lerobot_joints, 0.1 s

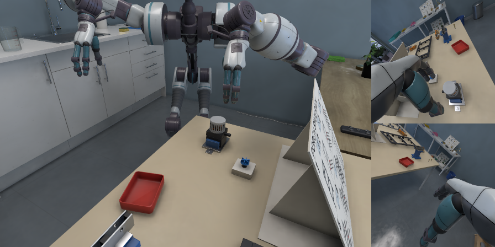R joints 37 116 4 133 82 -51 56, 593 -359 983, 0 0 -100, 100 0 0, 119, tips 21 -14 152, 30 130 154, 6 130 155. L joints 105 50 -52 119 55 -96 55, 737 194 949, 0 1 -100, -100 0 0, 81, tips 22 -3 154, 33 -105 155, 9 -105 154. Torso joints 278. Base. Camera 1468 123 1240, -86 -9 -50, -11 99 0
{"right_j1.pos": 37.2, "right_j2.pos": 115.5, "right_j3.pos": 4.5, "right_j4.pos": 133.4, "right_j5.pos": 81.8, "right_j6.pos": -51.4, "right_j7.pos": 55.7, "right_grip.pos": 100, "right_thumb_x.pos": 21.3, "right_thumb_y.pos": -13.5, "right_thumb_z.pos": 151.9, "right_index_x.pos": 30.0, "right_index_y.pos": 129.5, "right_index_z.pos": 153.6, "right_middle_x.pos": 5.7, "right_middle_y.pos": 130.2, "right_middle_z.pos": 154.5, "left_j1.pos": 105.0, "left_j2.pos": 49.8, "left_j3.pos": -52.2, "left_j4.pos": 119.2, "left_j5.pos": 54.5, "left_j6.pos": -96.1, "left_j7.pos": 55.0, "left_grip.pos": 68, "left_thumb_x.pos": 21.8, "left_thumb_y.pos": -3.0, "left_thumb_z.pos": 153.6, "left_index_x.pos": 33.4, "left_index_y.pos": -104.6, "left_index_z.pos": 154.6, "left_middle_x.pos": 8.7, "left_middle_y.pos": -105.2, "left_middle_z.pos": 154.4, "t1.pos": 278.0, "forward.pos": 0.0, "left.pos": 0.0, "turn_left.pos": 0.0}

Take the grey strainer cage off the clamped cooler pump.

{"right_j1.pos": 37.1, "right_j2.pos": 115.5, "right_j3.pos": 4.4, "right_j4.pos": 133.5, "right_j5.pos": 81.6, "right_j6.pos": -51.3, "right_j7.pos": 55.8, "right_grip.pos": 100, "right_thumb_x.pos": 21.2, "right_thumb_y.pos": -13.5, "right_thumb_z.pos": 151.9, "right_index_x.pos": 30.0, "right_index_y.pos": 129.5, "right_index_z.pos": 153.6, "right_middle_x.pos": 5.7, "right_middle_y.pos": 130.2, "right_middle_z.pos": 154.5, "left_j1.pos": 102.8, "left_j2.pos": 49.2, "left_j3.pos": -53.4, "left_j4.pos": 119.4, "left_j5.pos": 51.8, "left_j6.pos": -94.4, "left_j7.pos": 56.0, "left_grip.pos": 59, "left_thumb_x.pos": 21.3, "left_thumb_y.pos": -12.3, "left_thumb_z.pos": 153.1, "left_index_x.pos": 33.4, "left_index_y.pos": -101.2, "left_index_z.pos": 154.6, "left_middle_x.pos": 8.7, "left_middle_y.pos": -101.2, "left_middle_z.pos": 154.4, "t1.pos": 279.0, "forward.pos": 0.1, "left.pos": 0.1, "turn_left.pos": 0.0}
